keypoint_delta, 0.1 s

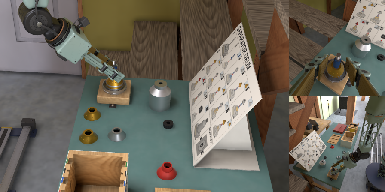R -77 866 1307, 65 71 27, 39 -1 -92, 56. Camera 971, 2 60 80, 100 -3 0

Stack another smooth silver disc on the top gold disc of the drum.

R485480488500500501500500501
